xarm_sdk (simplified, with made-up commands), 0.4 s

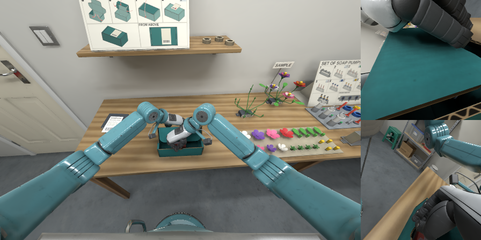R 415 18 92, -5 0 -100, -5 100 0, 0, tips 10 41 120, 21 47 125, 3 48 124. L 561 30 79, 42 7 -91, -16 99 0, 50, tips 16 -14 124, 21 -79 125, 4 -79 125. Base. Head 0 48. Camera 145 0 585, 67 0 -74, 0 -100 0
right.set_servo_cartesian([415.3, 17.5, 92.1, 180.0, -2.8, -176.9])
right.set_gripper_position(0)
right.move_thumb(10.1, 40.8, 120.0)
right.move_index(21.1, 46.9, 124.5)
right.move_middle(3.3, 48.4, 124.2)
left.set_servo_cartesian([561.3, 30.1, 78.7, -179.9, 25.0, -170.6])
left.set_gripper_position(443)
left.move_thumb(15.5, -14.2, 124.3)
left.move_index(21.2, -79.0, 125.3)
left.move_middle(4.4, -79.4, 125.4)
base.move(0.0, 0.0, 0.0)
head.move(0.0, 47.9)

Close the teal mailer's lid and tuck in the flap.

right.set_servo_cartesian([415.0, 17.6, 88.7, 180.1, -3.1, -176.9])
right.move_thumb(10.1, 40.0, 120.0)
right.move_index(21.5, 47.8, 125.2)
right.move_middle(2.6, 50.7, 125.2)
left.set_servo_cartesian([562.4, 27.5, 124.4, -180.0, 13.3, -172.5])
left.set_gripper_position(446)
left.move_thumb(15.7, -14.0, 124.4)
left.move_index(21.2, -78.8, 125.4)
head.move(0.0, 47.8)
